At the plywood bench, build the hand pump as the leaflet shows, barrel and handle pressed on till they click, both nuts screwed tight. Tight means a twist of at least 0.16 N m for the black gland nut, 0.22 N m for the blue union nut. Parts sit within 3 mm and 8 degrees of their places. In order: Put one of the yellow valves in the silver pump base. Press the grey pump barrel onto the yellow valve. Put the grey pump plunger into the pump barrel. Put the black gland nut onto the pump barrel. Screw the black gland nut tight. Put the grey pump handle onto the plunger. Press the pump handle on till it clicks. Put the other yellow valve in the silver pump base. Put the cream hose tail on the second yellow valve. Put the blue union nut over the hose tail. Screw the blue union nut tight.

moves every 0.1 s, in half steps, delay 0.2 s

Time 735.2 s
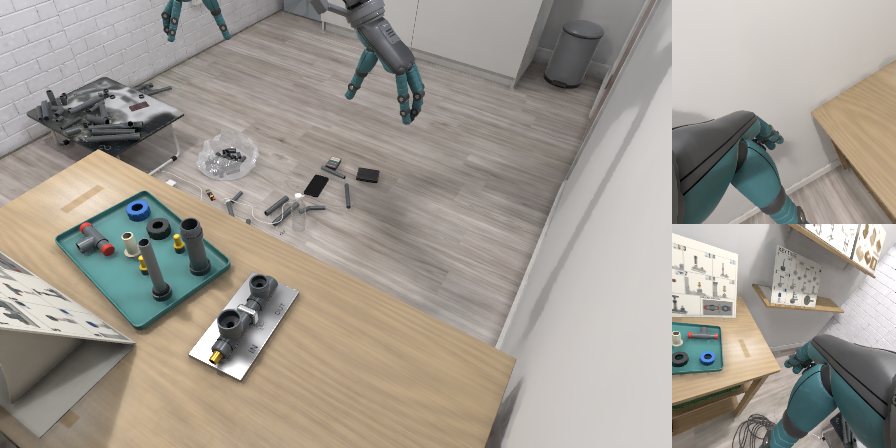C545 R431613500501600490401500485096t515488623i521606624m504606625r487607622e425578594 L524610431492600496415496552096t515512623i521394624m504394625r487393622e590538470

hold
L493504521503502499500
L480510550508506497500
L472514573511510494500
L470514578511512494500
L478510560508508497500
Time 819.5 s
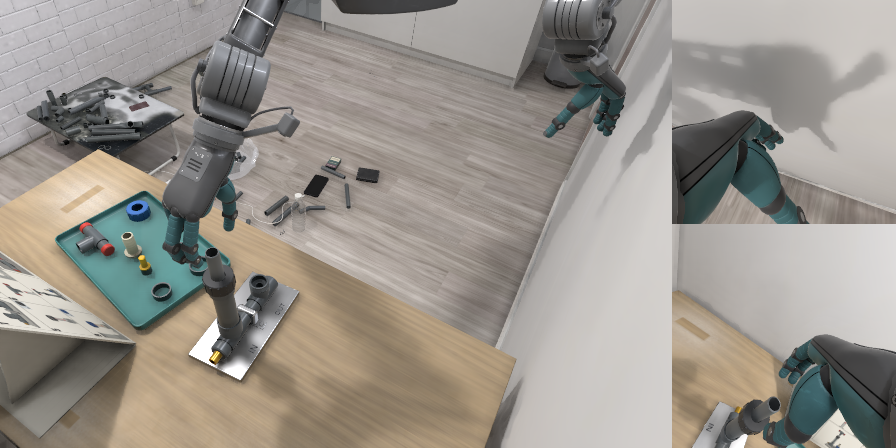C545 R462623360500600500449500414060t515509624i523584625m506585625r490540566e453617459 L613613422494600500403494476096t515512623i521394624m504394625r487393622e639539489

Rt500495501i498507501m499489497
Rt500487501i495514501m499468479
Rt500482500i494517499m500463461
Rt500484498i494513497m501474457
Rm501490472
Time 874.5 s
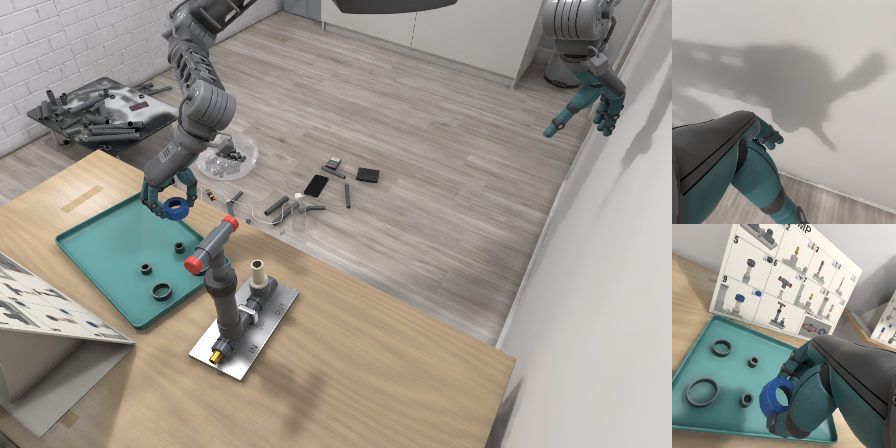C545 R429665420500600500414500450039t515519624i524574625m506573625r490543556e420619519 L613613422494600500403494476096t515512623i521394624m504394625r487393622e639539489

R592472436498460499500
R590474435501462498500
R589478432501462498500
R586480429499462497500
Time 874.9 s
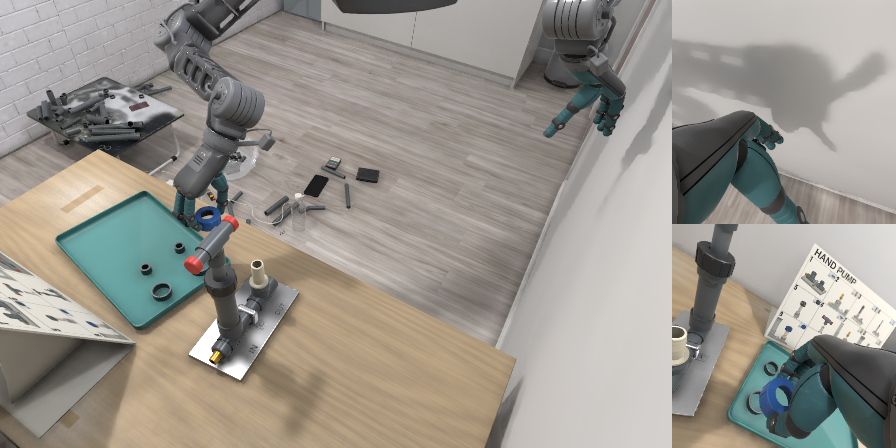C545 R449659407500600500431500427039t515519624i524574625m506573625r490543556e420618504 L613613423494600500403494476096t515512623i521394624m504394625r487393622e639539489

R580486428499464497500
R568492430498468499500
R545504439498474499500
R521512452499480497500
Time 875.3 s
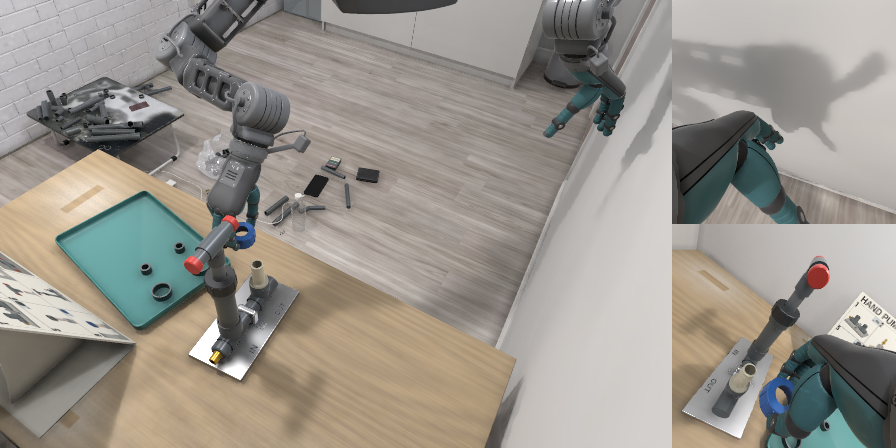C545 R467655392501600501454501411039t515519624i524574625m506573625r490543556e426619488 L613613422494600500403494476096t515512623i521394624m504394625r487393622e639539489

R505510474
hold
R502502501500500500500
hold
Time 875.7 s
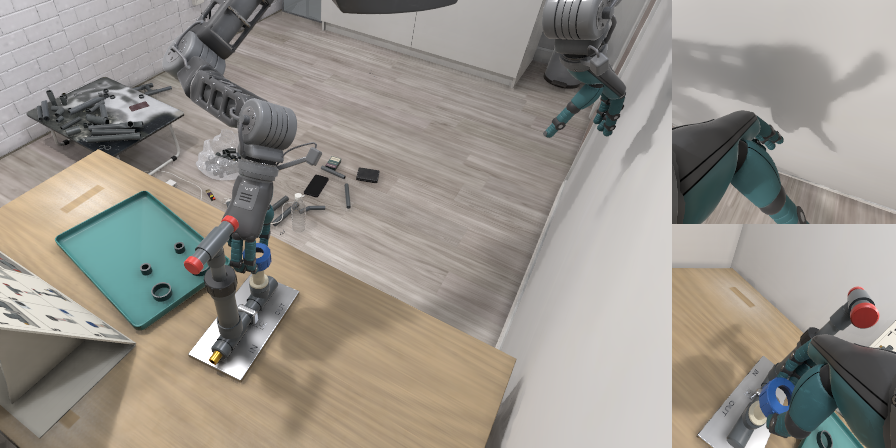C545 R473656382501600501467501406039t515519624i524574625m506573625r490543556e431620481 L613613422494600500403494476096t515512623i521394624m504394625r487393622e639539489

hold
R497504501
R495508502e491496505
R494512504
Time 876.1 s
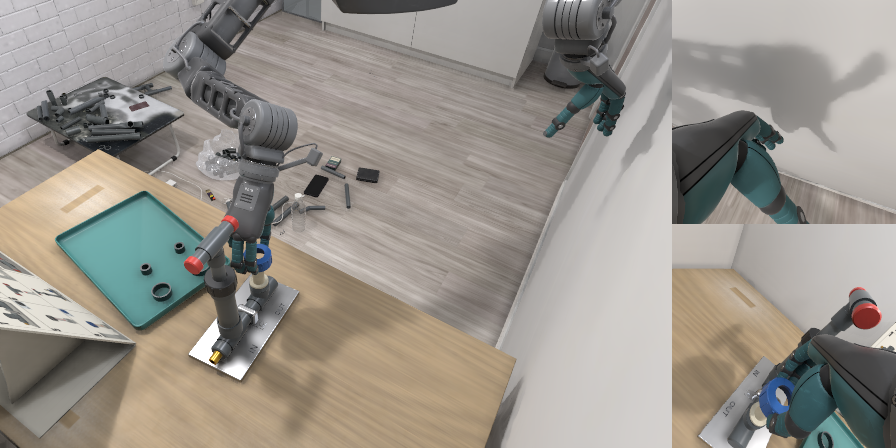C545 R473656382501600501467501406039t515519624i524574625m506573625r490543556e431620481 L613613422494600500403494476096t515512623i521394624m504394625r487393622e639539489

R497512503
R500512500
R500510500
R500510500
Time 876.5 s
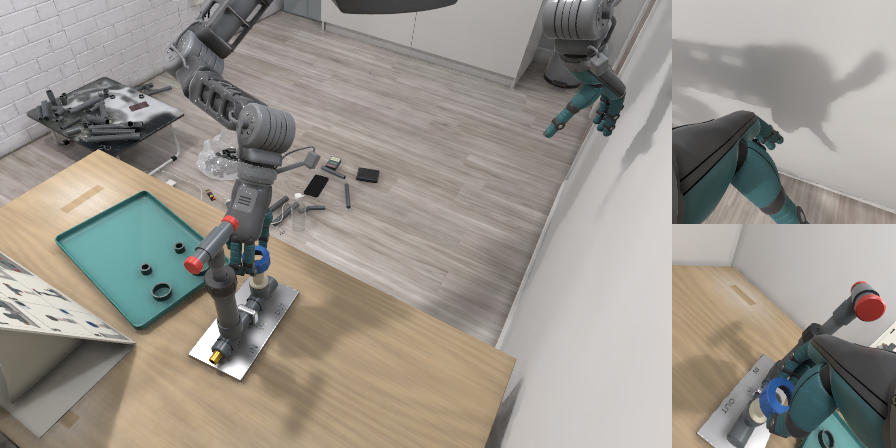C545 R472658382501600501467501406039t515519624i524574625m506573625r490543556e430620482 L613613422494600500403494476096t515512623i521394624m504394625r487393622e639539489

R500512500
R500512500
R500512500
R500512500
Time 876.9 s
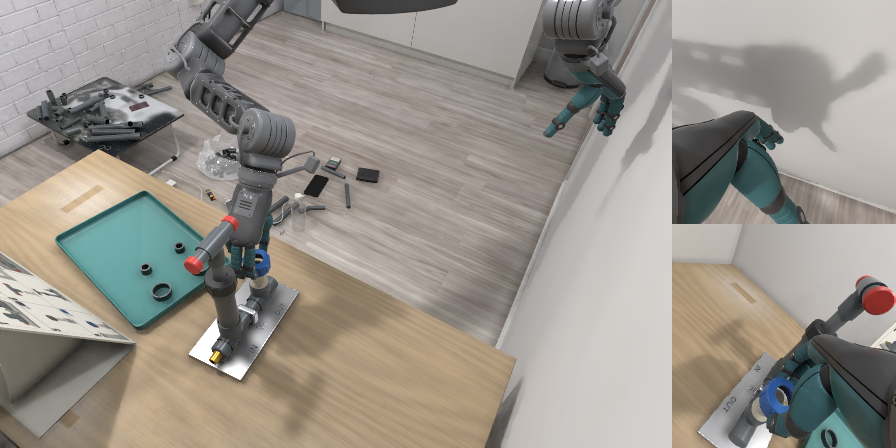C545 R472661382501600501467501406039t515519624i524574625m506573625r490543556e431620482 L613613422494600500403494476096t515512623i521394624m504394625r487393622e639539489

R500512500
R500512500
R500508500
hold
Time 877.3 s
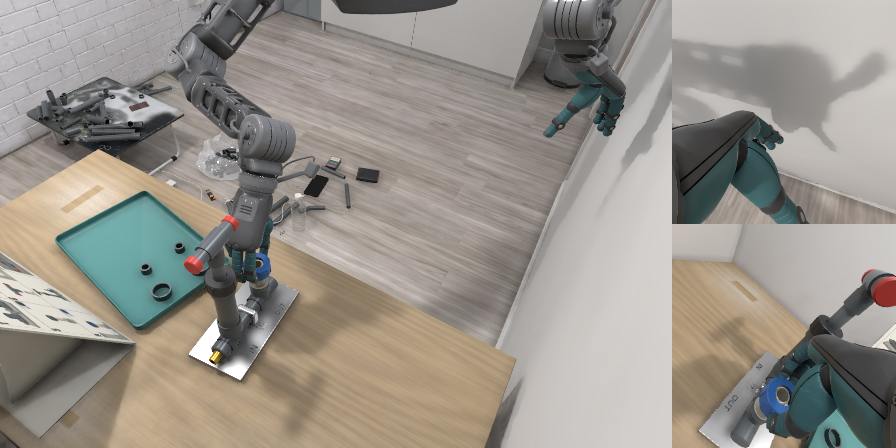C545 R472663382501600501467501406039t515519624i524574625m506573625r490543556e431621483 L613613422494600500403494476096t515512623i521394624m504394625r487393622e639539489

hold
R500516500
R500532500
R501540503
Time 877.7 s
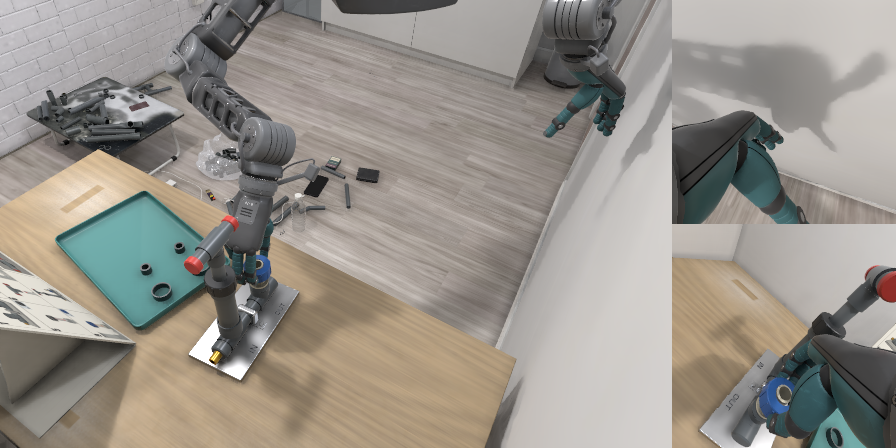C545 R472664382501600501467501406039t515519624i524574625m506573625r490543556e431622483 L613613422494600500403494476096t515512623i521394624m504394625r487393622e639539489

R500534500
R500522500
hold
hold
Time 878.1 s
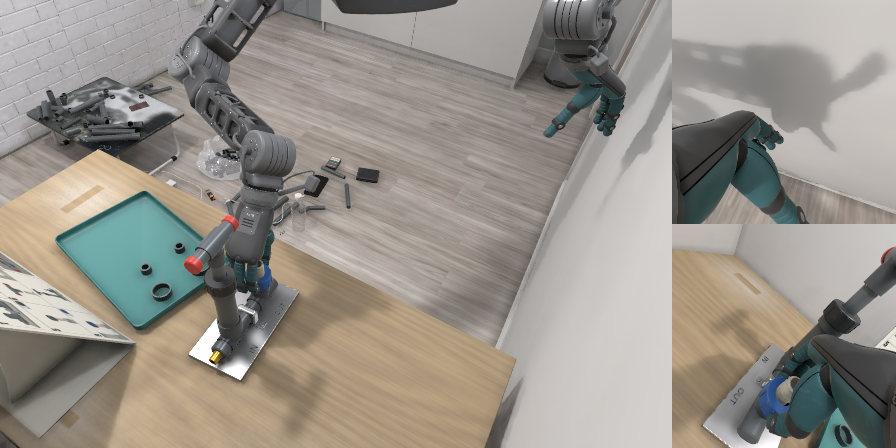C545 R472671382501600500467501406039t515519624i524574625m506573625r490543556e433623484 L613613422494600500403494476096t515512623i521394624m504394625r487393622e639539489

R499504502500542500500
R499506502500582500500
R502506501500602500500e592540460
R499504502500604500500
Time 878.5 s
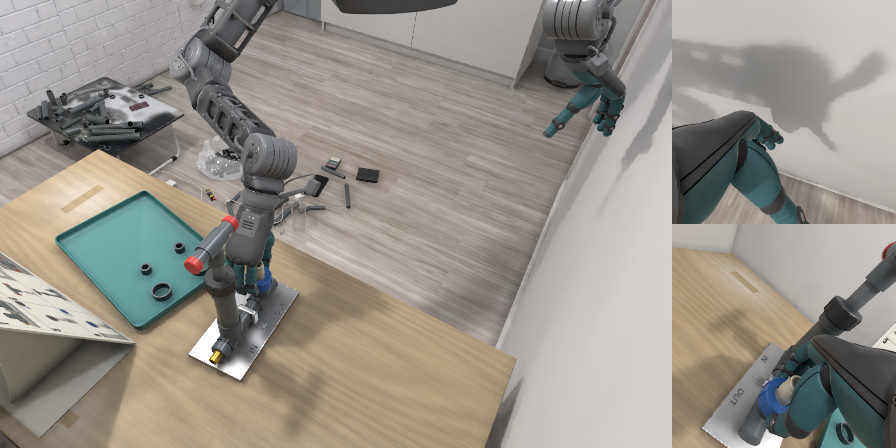C545 R472672382501600500458501409039t516519624i524574625m507573625r490543556e436625484 L613613422494600500403494476096t515512623i521394624m504394625r487393622e639539489

R499504502502604501500
R501504503501598503500
R501504503501562503500
R501504503501524503500
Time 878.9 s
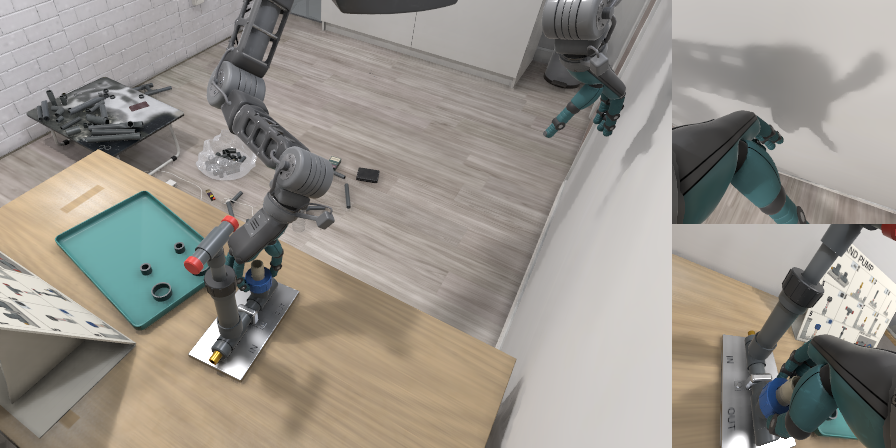C545 R473672382502600499408501461039t515519624i524573625m506573625r490543556e455632475 L613613422494600500403494476096t515512623i521394624m504394625r487393622e639539489

hold
hold
R497502501503498499500t502516497i499492498m500493498
R496500500503496499500t501506500i499497500m500498500
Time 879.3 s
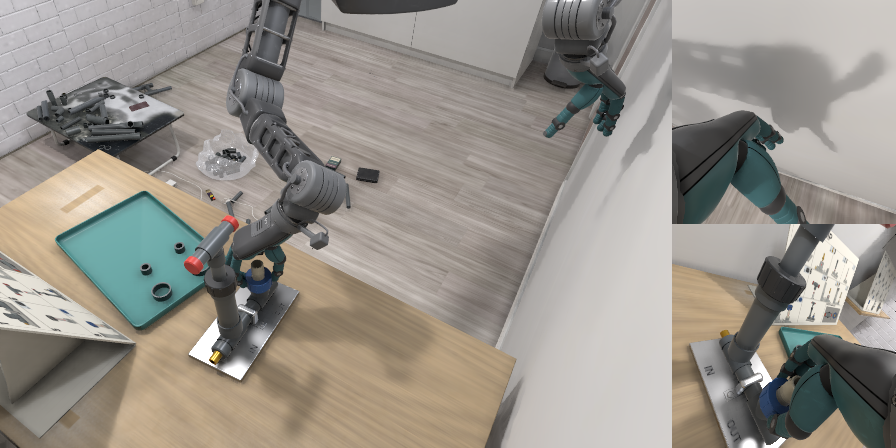C545 R473672382500600499401500488039t514519624i524573625m506573625r490543556e463632470 L613613422494600500403494476096t515512623i521394624m504394625r487393622e639539489

R496498500502494501500t500499500i500501500m500501500
R497500501502486501500t500497500i500503500m500503500
R498500499500450500500t499496500i500505500m500505500e447498527
R496500498500410500500t500492500i500510500m500510500r500498504
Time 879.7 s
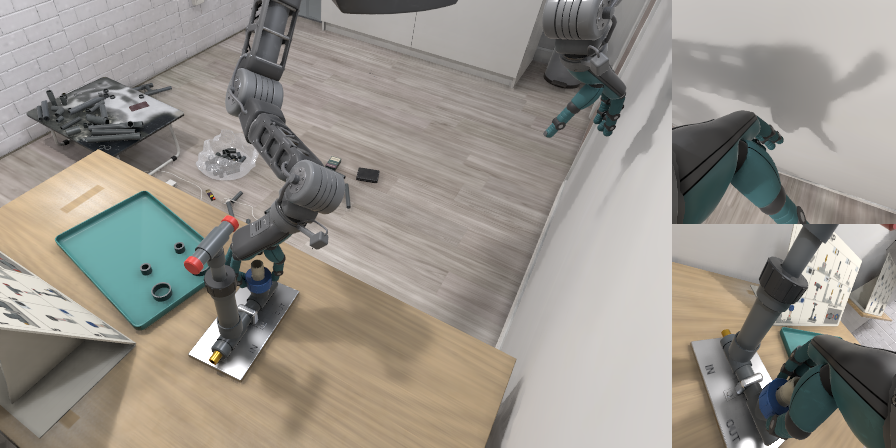C545 R472671382500600500401500485042t515517625i524574625m506573625r490543556e463632470 L613613422494600500403494476096t515512623i521394624m504394625r487393622e639539489

R497500501500390500500t500494500i500508500m500508500r500497506
R502500501500386500500t500497500i500504500r500498508
R503498497501386498500e394452543
R503498497501386498500r500500504
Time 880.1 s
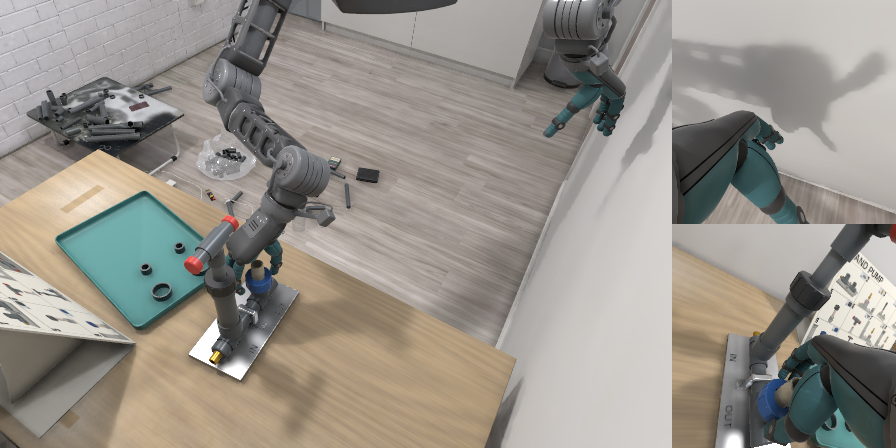C545 R472672382500600501423500436058t515510624i524583625m506582625r490541559e447630478 L613613423494600500403494476096t515512623i521394624m504394625r487393622e639539489

R501498498499390497500
R504498502500396496500
R504498502500406496500
R501496498499416497500e470442480
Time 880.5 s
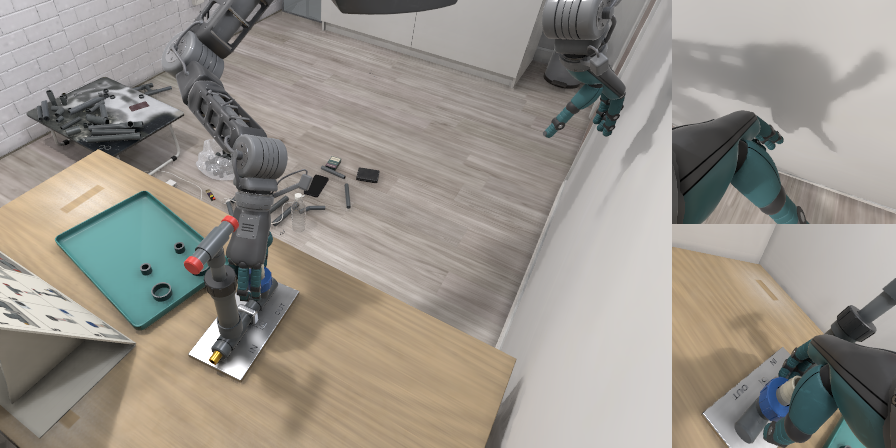C545 R472672382499600501494501400059t515510624i524583625m506584625r490540565e428619485 L613613422494600500403494476096t515512623i521394624m504394625r487393622e639539489

R499496497499422497500
R499498497501424498500
R501500498501424498500
R503498499501422498500
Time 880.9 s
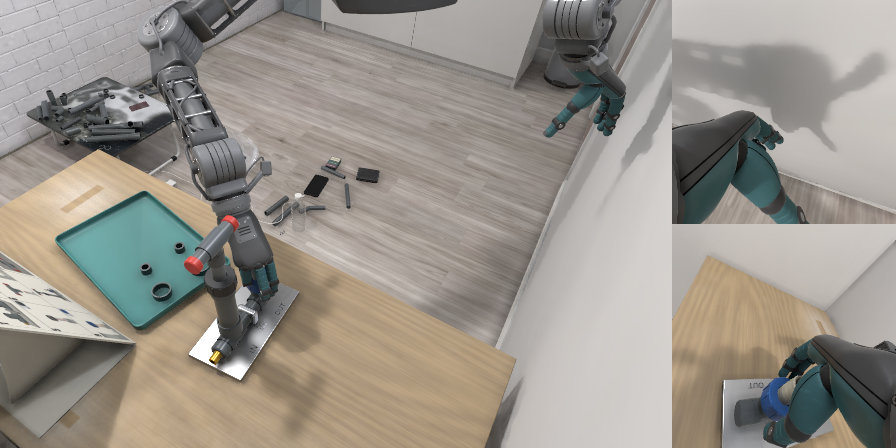C545 R473672382499600501554501416059t514510624i524583625m506584625r490540566e421608482 L613613422494600500403494476096t515512623i521394624m504394625r487393622e639539489

R502498501500410500500
R502498501500400500500t501502500i500498500m500498500
R504498500499420497500t501512500i500488500m500488500
R502498501501458498500i500488500
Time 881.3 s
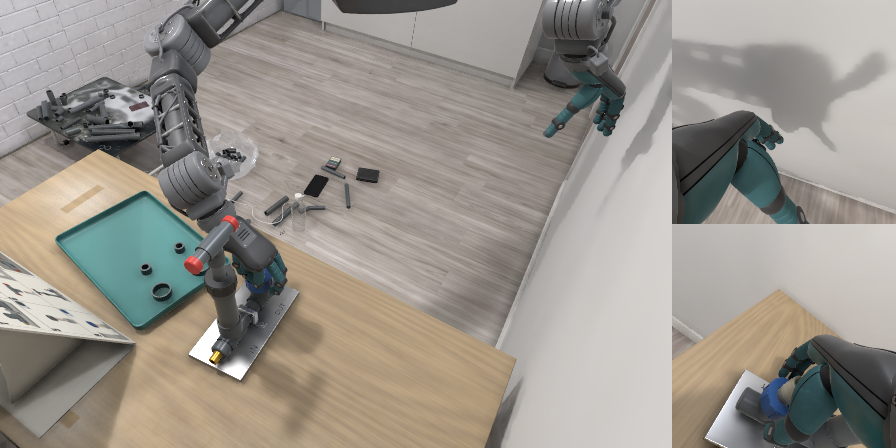C545 R473672382499600501592501460059t514510624i524583625m506584625r490540566e428610474 L613613423494600500403494476096t515512623i521394624m504394625r487393622e639539489

Rt500511500i500493500m500490500
Rt500497500i500496500
R500502500499504502500t500504499i499496499m500497499
R500502500499508502500t501514497i499492498m500494498r500501498
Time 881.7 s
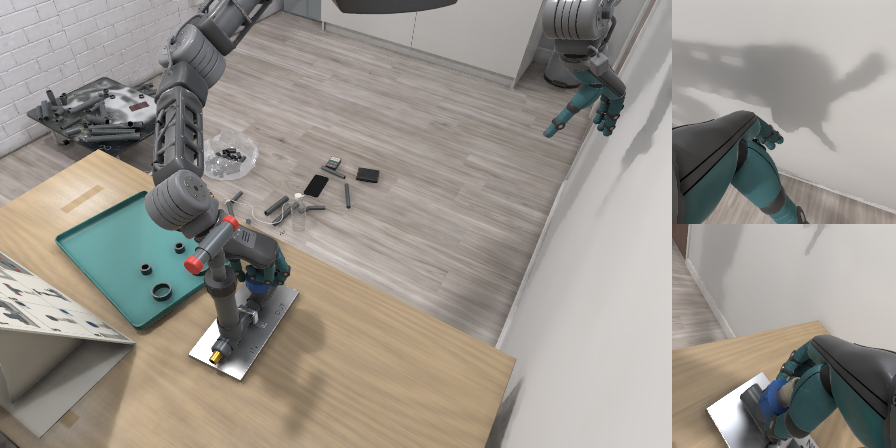C545 R473671382501600500600499496042t515517625i524574626m506574625r490540566e435610466 L613613422494600500403494476096t515512623i521394624m504394625r487393622e639539489

R497502501500534500500t502524495i499491498m500492497r500500497
R498504499500572500500i499491498r500500497
R498504499499594502500t502523495i499489498m499489497r500500497
R498504499500594500500r500500497
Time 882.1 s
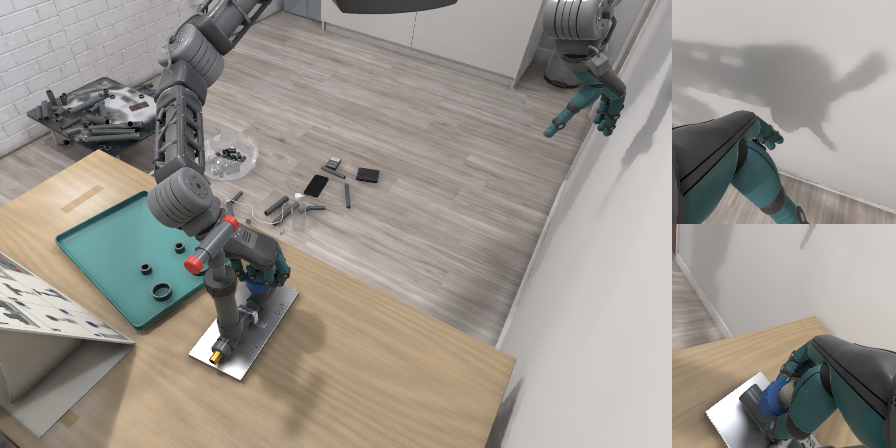C545 R473672382500600500599500485040t515517624i524572625m507573625r490541564e433610468 L613613422494600500403494476096t515512623i521394624m504394625r487393622e639539489

R498504499500590500500i499488498e472508549
R500504500500588500500r500501497e501544551
R497504501500588500500e521562546
R496504500499590502500
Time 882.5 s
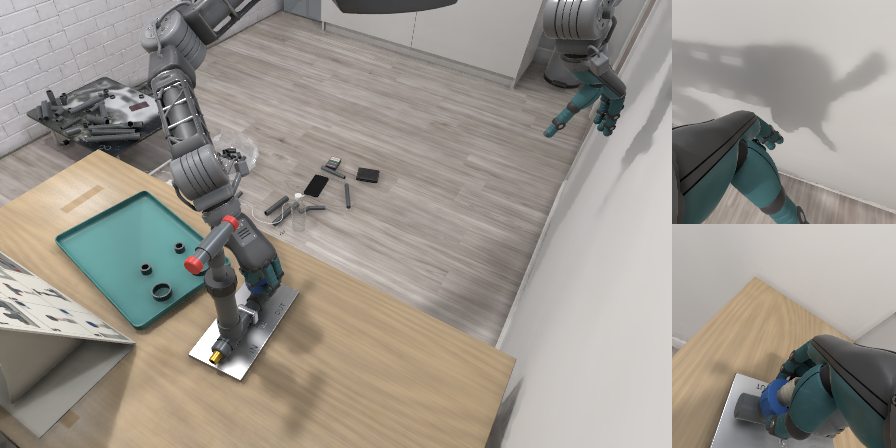C545 R473672382500600501569501428040t515518624i524572625m506573625r490540560e423609480 L613613422494600500403494476096t515512623i521394624m504394625r487393622e639539489

R495504502499598502500r500501498
R495504502499604502500
R495506502501610503500
R495504502501614503500i498488497r500501499
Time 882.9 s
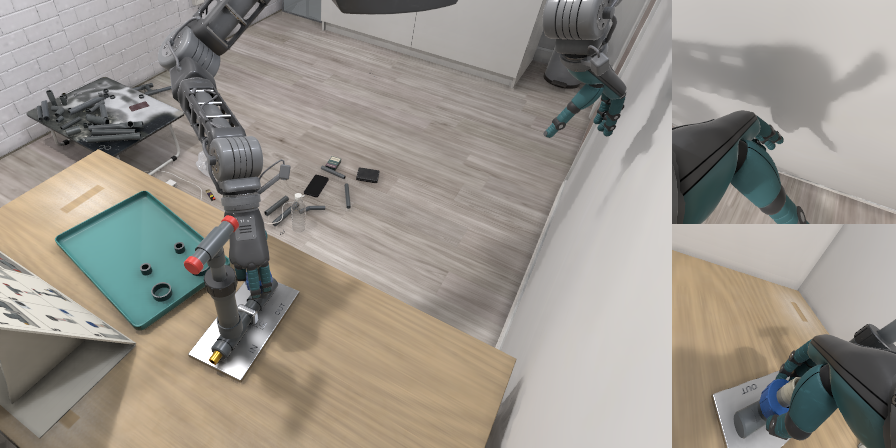C545 R473672382501600501511500401040t515518624i525572626m506573625r490542558e429621487 L613613422494600500403494476096t515512623i521394624m504394625r487393622e639539489

R495504502501616503500
R496504505501606503500
R498504504501564503500
R498504504503524503500
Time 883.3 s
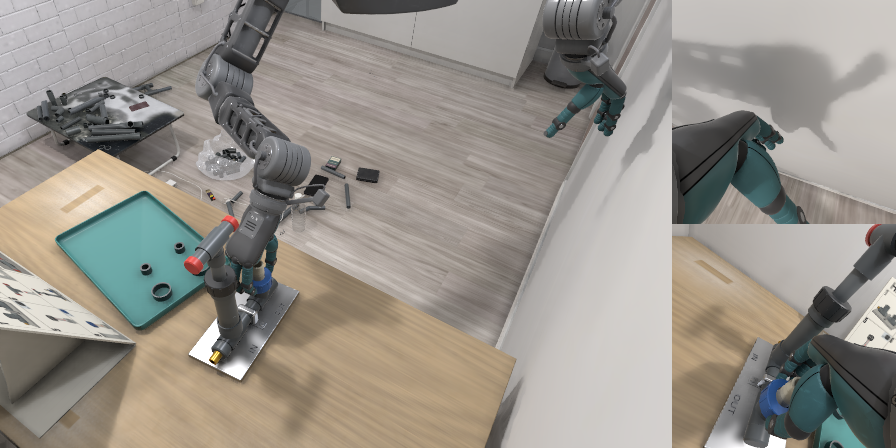C545 R473672381501600500436501423040t516517624i524571625m506572625r490543556e447633483 L613613422494600500403494476096t515512623i521394624m504394625r487393622e639539489

hold
hold
R498502504502496501500t501516497i499492498m500493498
R498500504500494500500t500505500i500498500m500498500
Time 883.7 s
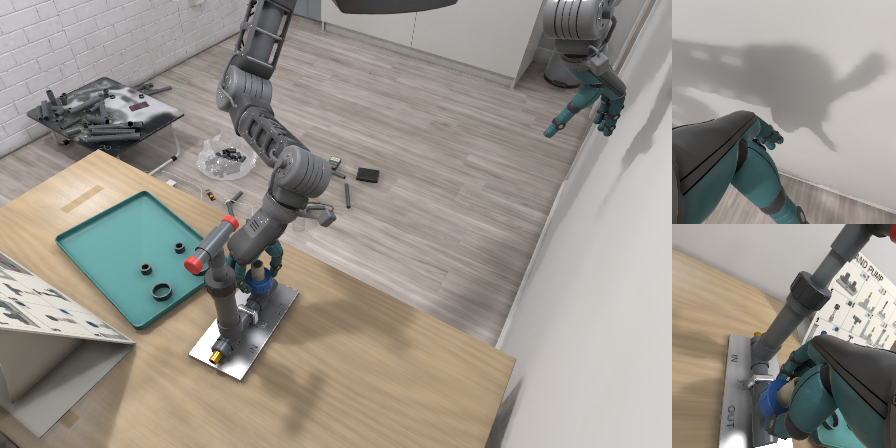C545 R472672381500600500416500445040t516517624i524571625m506572625r490543556e456635479 L613613422494600500403494476096t515512623i521394624m504394625r487393622e639539489

R497500503500494500500t500499500i500501500m500501500
R499500502502486501500t499497500i500503500m500503500
R499502502502450501500t499495500i500506500m500506500
R500502500501410498500t498492500i499512500m500511500r500498504
